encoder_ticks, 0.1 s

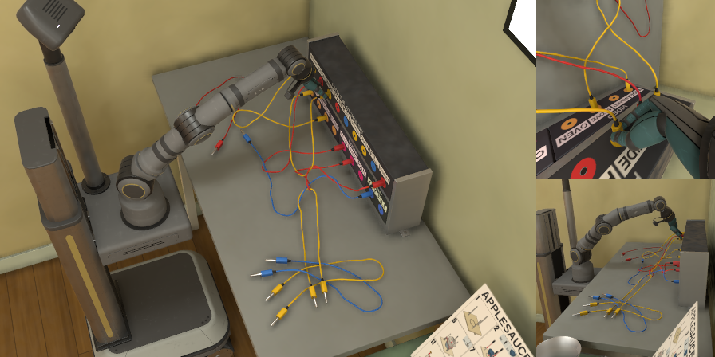R joints 22 39 48 46 -19 68 -99, 642 23 168, 63 -35 -69, 4 90 -43, 2, tips 16 29 105, 14 49 105, 6 38 53. Torso joints 390. Base. Camera 3 -1335 1580, 20 61 -77, 94 -34 -2
2302,2495,2596,2576,1828,2825,925,2,16,29,105,14,49,105,6,38,53,390,0,0,2048

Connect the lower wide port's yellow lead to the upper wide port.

2286,2513,2590,2548,1819,2827,923,0,16,58,91,19,22,91,6,37,53,390,0,0,2048
